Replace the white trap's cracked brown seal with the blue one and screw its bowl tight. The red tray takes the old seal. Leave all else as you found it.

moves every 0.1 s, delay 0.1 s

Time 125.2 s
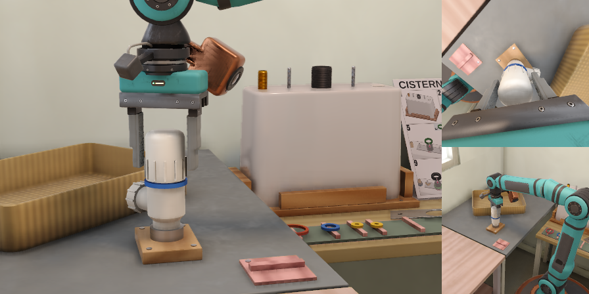C511 R481550474500600500401500513066

R501500500500427500500
R501500500500427501500
R501501500500426501500
R501501500500427501500
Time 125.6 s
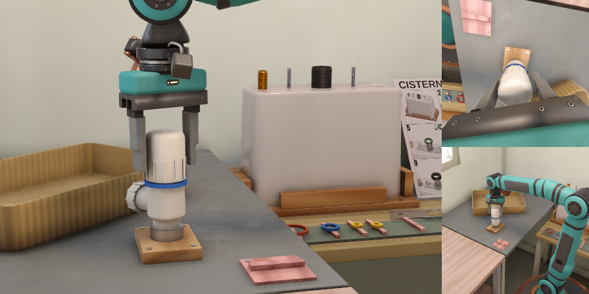C511 R481550474500600500423500436066

R501501500500427500500
R501500500500427500500
R501500501500426500500
R501500501500426501500
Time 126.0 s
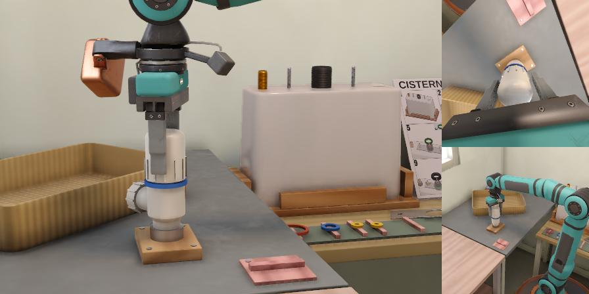C511 R481550474501600500496500400066

R501500501499427500500
R501501500499427500500
R501501500499427500500
R501501500500426500500
